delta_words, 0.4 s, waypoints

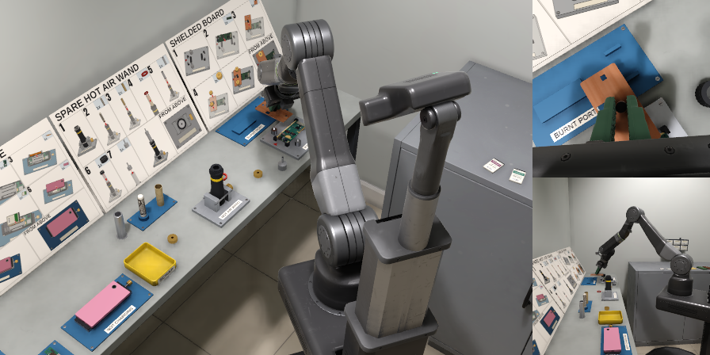R 33 1319 1699, -22 86 45, 90 0 43, 13. Base. Camera 1385, 0 69 72, 100 -1 0

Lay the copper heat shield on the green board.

R right 32 down 2 near 83 tipaway 0 close 13 B500500500
